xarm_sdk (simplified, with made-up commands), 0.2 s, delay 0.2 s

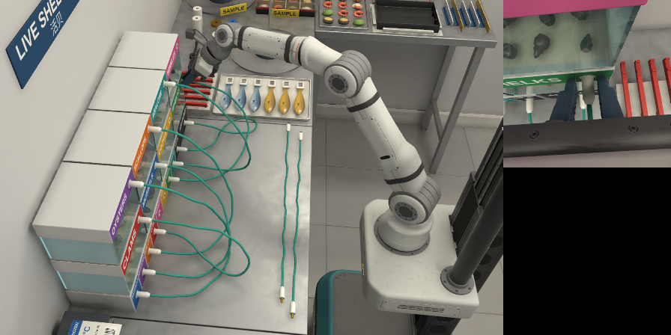R 750 -312 197, 64 -1 -77, 0 -100 1, 24. Base. Camera 423 950 1181, 6 -68 -73, -99 -10 1
arm.set_servo_cartesian([750.3, -311.6, 196.7, 179.2, -39.9, 0.5])
arm.set_gripper_position(182)
base.move(0.0, 0.0, 0.0)

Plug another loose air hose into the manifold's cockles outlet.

arm.set_servo_cartesian([740.5, -311.5, 214.3, 179.3, -39.8, 0.5])
